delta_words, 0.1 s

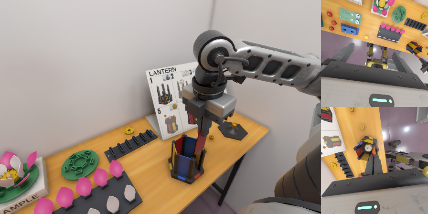R 114 273 300, 9 99 7, 61 0 -79, 2. L -336 11 103, 0 100 0, 78 0 63, 110. Base. Camera 481, 0 55 83, 100 0 0

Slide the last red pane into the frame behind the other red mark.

R down 7 near 1 tipaway 0 close 2 L right 0 B500500500
